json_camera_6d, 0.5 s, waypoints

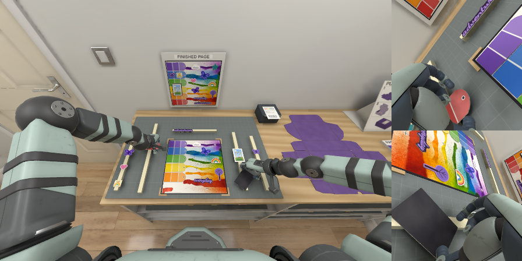R 248 202 661, 0 65 76, -75 -51 43, 29, tips 13 11 97, 13 67 97, 5 36 61, -8 34 54. L -205 88 761, 1 66 75, 0 75 -66, 32, tips 13 -9 91, 13 -69 92, 5 -37 62, -9 -34 55. Base. Head 0 50. Camera 683, 0 -64 -76
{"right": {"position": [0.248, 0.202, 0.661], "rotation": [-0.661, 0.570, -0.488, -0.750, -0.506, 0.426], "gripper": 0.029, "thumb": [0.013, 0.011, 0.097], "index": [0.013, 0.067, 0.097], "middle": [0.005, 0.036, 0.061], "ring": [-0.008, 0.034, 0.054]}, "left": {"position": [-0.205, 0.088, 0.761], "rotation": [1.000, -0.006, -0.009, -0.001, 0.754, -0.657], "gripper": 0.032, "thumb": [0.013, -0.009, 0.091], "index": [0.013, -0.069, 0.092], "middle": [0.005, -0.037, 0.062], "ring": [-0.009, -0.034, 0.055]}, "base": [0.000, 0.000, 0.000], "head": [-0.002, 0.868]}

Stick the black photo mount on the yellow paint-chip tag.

{"right": {"position": [0.248, 0.202, 0.661], "rotation": [-0.666, 0.567, -0.485, -0.746, -0.508, 0.430], "gripper": 0.036, "thumb": [0.013, 0.006, 0.095], "index": [0.013, 0.073, 0.096], "middle": [0.005, 0.036, 0.063], "ring": [-0.008, 0.034, 0.055]}, "left": {"position": [-0.251, 0.077, 0.770], "rotation": [1.000, -0.012, -0.003, 0.007, 0.765, -0.644], "gripper": 0.032, "thumb": [0.013, -0.009, 0.091], "index": [0.012, -0.070, 0.092], "middle": [0.005, -0.037, 0.062], "ring": [-0.009, -0.034, 0.055]}, "base": [0.000, 0.000, 0.000], "head": [-0.001, 0.868]}
